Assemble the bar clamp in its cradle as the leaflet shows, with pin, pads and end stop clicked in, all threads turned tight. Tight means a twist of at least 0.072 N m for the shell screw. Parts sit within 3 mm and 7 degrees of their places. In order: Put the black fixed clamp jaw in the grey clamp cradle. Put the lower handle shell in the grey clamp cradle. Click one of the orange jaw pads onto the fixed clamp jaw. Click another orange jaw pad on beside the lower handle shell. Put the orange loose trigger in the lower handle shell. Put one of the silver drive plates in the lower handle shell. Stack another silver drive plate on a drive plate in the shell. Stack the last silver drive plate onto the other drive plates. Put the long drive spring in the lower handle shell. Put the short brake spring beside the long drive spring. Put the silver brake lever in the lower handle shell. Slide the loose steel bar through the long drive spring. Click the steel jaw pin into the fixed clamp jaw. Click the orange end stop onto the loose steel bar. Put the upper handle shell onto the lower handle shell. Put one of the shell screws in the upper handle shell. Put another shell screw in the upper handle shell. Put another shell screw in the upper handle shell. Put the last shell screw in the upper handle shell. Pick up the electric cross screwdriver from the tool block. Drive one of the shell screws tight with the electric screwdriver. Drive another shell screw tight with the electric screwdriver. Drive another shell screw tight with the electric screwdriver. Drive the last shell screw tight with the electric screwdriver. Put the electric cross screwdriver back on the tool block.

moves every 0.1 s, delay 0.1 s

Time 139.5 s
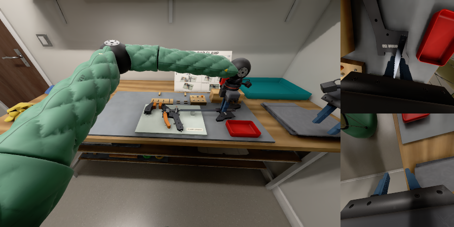C539 R634573318500600500506500600043e693561216 L572596372499600500495500400015e446527366 E503538

hold
hold
hold
hold
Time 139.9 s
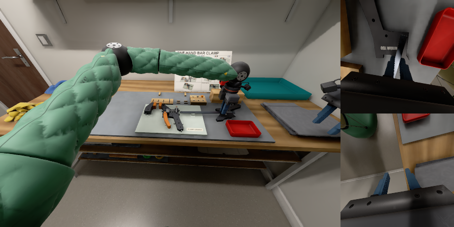C539 R634573318500600500506500600043e694561216 L572598372499600500495500400015e447528366 E503538

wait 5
L499498499501501501500
L499499499
L499500498500500502500
L499501498500500503500
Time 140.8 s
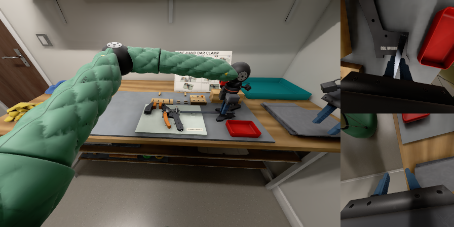C539 R634573318500600500506500600043e694561216 L572598372498600501494501400015e447528366 E503538

L499502499
L497500499500500502500
L494499499
L492497499
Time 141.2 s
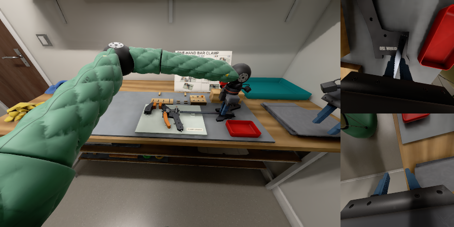C539 R634573318500600500506500600043e693561216 L572600371495600501494500400015e449528366 E503538

L492498500
L493498500
L493498499
L493498499
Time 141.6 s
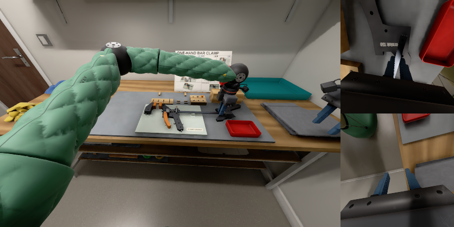C539 R634573318500600500506500600043e694561216 L569600372495600501494500400015e446528366 E503538

L493498499
L493498499
L493498500
L493497500
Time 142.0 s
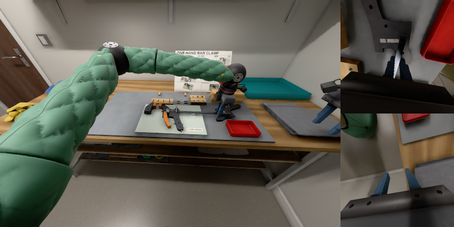C539 R634573318500600500506500600043e694561216 L567600372495600501494500400015e444528366 E503538

L493498499
L493498499
L493498499
L493497500
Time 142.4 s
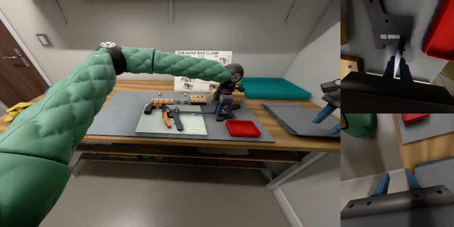C539 R634573318500600500506500600043e694561216 L564600372495600501494500400015e442528366 E503538

L493498500
L493498500
L493498499
L492498499
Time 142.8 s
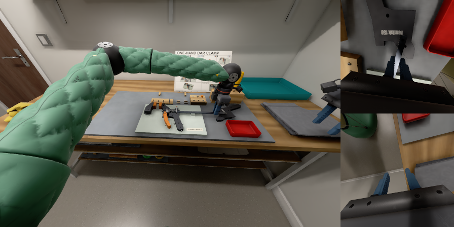C539 R634573318500600500506500600043e694561216 L562600372495600501494500400015e439528366 E503538

L492498499
L493498499
L494498499
L493498500
